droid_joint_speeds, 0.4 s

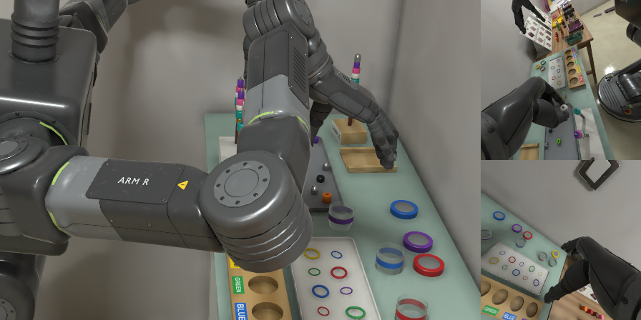R joints 111 35 -72 114 -106 101 -106, 471 -98 1055, 0 0 -100, 100 0 0, 96, tips 15 -12 123, 21 106 124, 4 106 125, -13 107 122, -28 104 102. L joints 125 77 -104 107 131 -80 -42, 381 297 980, -16 -4 -99, -26 97 0, 5, tips 15 -32 125, 16 -59 126, 7 -44 71, -10 -41 63, -21 -40 57. Torso joints 204. Base. Camera 235 -1071 1584, 8 87 -48, 100 -7 4

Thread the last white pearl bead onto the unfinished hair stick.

[0.00, 0.00, 0.00, 0.00, 0.00, 0.00, 0.00, 0.00, 0.000, 0.000, 0.000, 0.000, 0.000, 0.000, 0.000, 0.000, 0.000, 0.000, 0.000, 0.000, 0.000, 0.000, 0.000, 0.00, 0.01, 0.02, 0.05, 0.00, 0.01, 0.04, 1.00, 0.000, 0.000, 0.000, 0.000, 0.000, 0.000, 0.000, 0.000, 0.000, 0.000, 0.000, 0.000, 0.000, 0.000, 0.000, 0.000, 0.000, 0.000, 0.000]
